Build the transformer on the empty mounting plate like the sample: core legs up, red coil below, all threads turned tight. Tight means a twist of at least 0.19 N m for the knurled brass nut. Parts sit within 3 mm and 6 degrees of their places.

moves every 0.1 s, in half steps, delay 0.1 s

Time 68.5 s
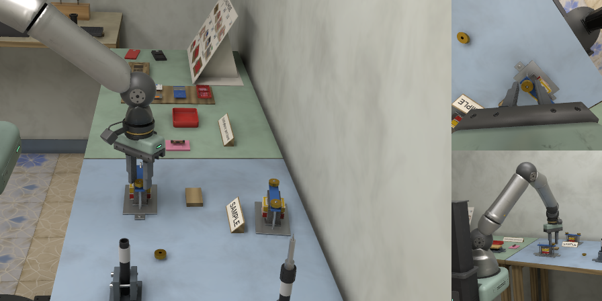C527 R463668528500600500411500545033e386561523

R499500498500392500500
R500500500500392500500
R501502502500392500500
R500502500500392500500e495530456
R500500500500392500500
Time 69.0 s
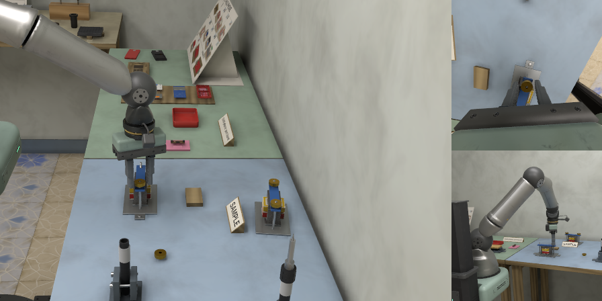C527 R463668528500600500416500446033e384567512

R500500500500392500500
R500500500500394500500
R500500500500394500500e495540462
R500502500500392500500
R500502500500392500500
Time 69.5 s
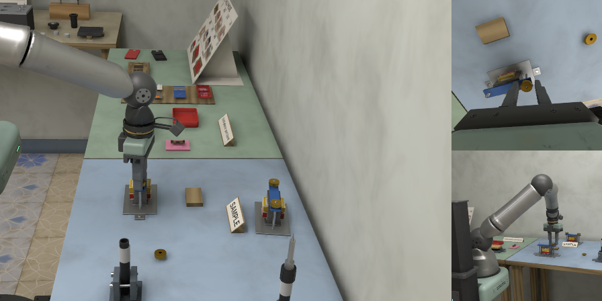C527 R463667528500600500503500400033e383577501

R500500500500392500500
R500500500500392500500e499540469
R500500500500392500500
R500500500500392500500
R498500501500392500500
